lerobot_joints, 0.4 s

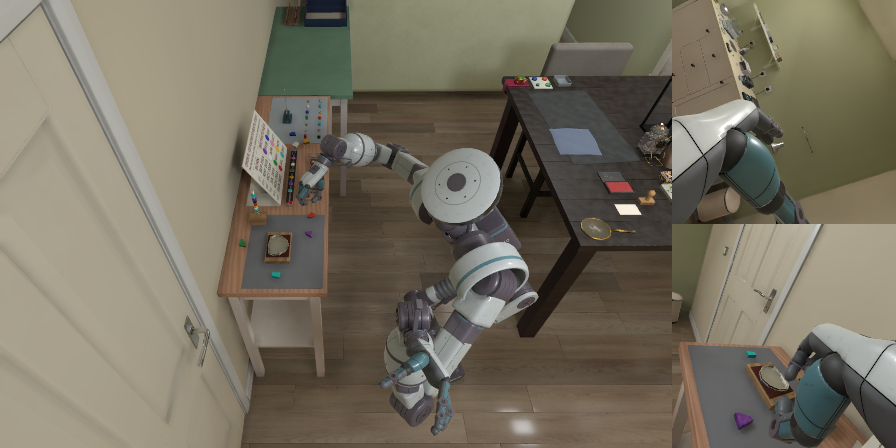R joints 29 64 33 130 90 -67 3, 579 -370 141, 25 28 -93, 82 45 36, 14, tips 24 33 132, 26 80 134, 8 54 92. L joints 76 24 9 142 -53 -99 103, 523 553 419, 77 62 17, 61 -79 11, 119, tips 21 13 152, 30 -130 154, 6 -130 154. Torso joints 290. Base. Camera 768 845 1434, -16 -63 -76, -97 25 -1
{"right_j1.pos": 28.9, "right_j2.pos": 64.4, "right_j3.pos": 32.7, "right_j4.pos": 130.3, "right_j5.pos": 90.0, "right_j6.pos": -66.5, "right_j7.pos": 2.6, "right_grip.pos": 12, "right_thumb_x.pos": 24.2, "right_thumb_y.pos": 32.6, "right_thumb_z.pos": 132.2, "right_index_x.pos": 26.1, "right_index_y.pos": 80.4, "right_index_z.pos": 133.5, "right_middle_x.pos": 8.5, "right_middle_y.pos": 54.1, "right_middle_z.pos": 91.6, "left_j1.pos": 76.4, "left_j2.pos": 24.3, "left_j3.pos": 9.4, "left_j4.pos": 141.6, "left_j5.pos": -52.9, "left_j6.pos": -99.1, "left_j7.pos": 102.8, "left_grip.pos": 100, "left_thumb_x.pos": 21.3, "left_thumb_y.pos": 13.5, "left_thumb_z.pos": 151.9, "left_index_x.pos": 29.9, "left_index_y.pos": -129.6, "left_index_z.pos": 153.6, "left_middle_x.pos": 5.8, "left_middle_y.pos": -130.1, "left_middle_z.pos": 154.5, "t1.pos": 290.2, "forward.pos": 0.0, "left.pos": 0.0, "turn_left.pos": 0.0}

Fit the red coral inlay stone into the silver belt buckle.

{"right_j1.pos": 27.5, "right_j2.pos": 72.3, "right_j3.pos": 31.0, "right_j4.pos": 123.2, "right_j5.pos": 97.5, "right_j6.pos": -77.5, "right_j7.pos": -18.2, "right_grip.pos": 14, "right_thumb_x.pos": 24.1, "right_thumb_y.pos": 31.7, "right_thumb_z.pos": 132.9, "right_index_x.pos": 25.1, "right_index_y.pos": 84.4, "right_index_z.pos": 134.9, "right_middle_x.pos": 8.4, "right_middle_y.pos": 53.8, "right_middle_z.pos": 93.1, "left_j1.pos": 76.4, "left_j2.pos": 24.3, "left_j3.pos": 9.3, "left_j4.pos": 141.6, "left_j5.pos": -52.9, "left_j6.pos": -99.1, "left_j7.pos": 102.7, "left_grip.pos": 100, "left_thumb_x.pos": 21.3, "left_thumb_y.pos": 13.5, "left_thumb_z.pos": 151.9, "left_index_x.pos": 29.9, "left_index_y.pos": -129.6, "left_index_z.pos": 153.6, "left_middle_x.pos": 5.8, "left_middle_y.pos": -130.1, "left_middle_z.pos": 154.5, "t1.pos": 290.1, "forward.pos": 0.1, "left.pos": 0.1, "turn_left.pos": 0.0}
